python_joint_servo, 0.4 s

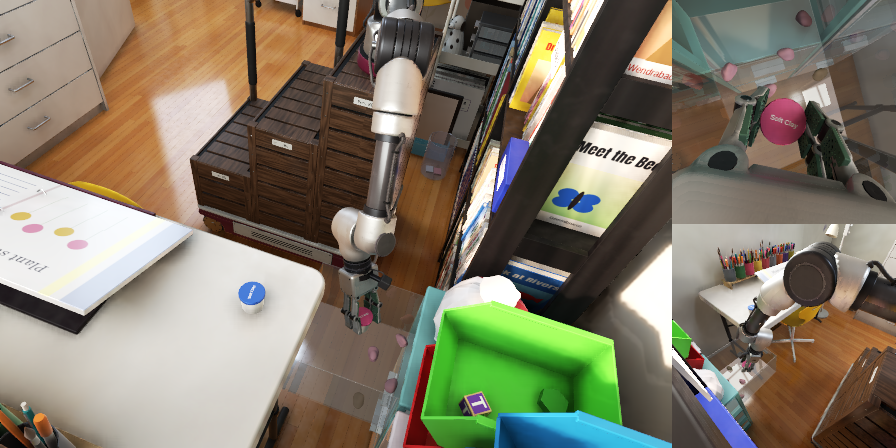R joints 77 77 72 53 17 87, 432 -751 553, 30 -29 -91, -56 -82 8, 49. Camera 473 -1341 1492, -16 67 -73, 94 33 9
arm.servo_j([1.342, 1.340, 1.255, 0.932, 0.288, 1.512])
arm.gripper.move(0.049)

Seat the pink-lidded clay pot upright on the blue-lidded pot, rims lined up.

arm.servo_j([1.327, 1.123, 1.411, 0.792, 0.342, 1.644])
arm.gripper.move(0.038)
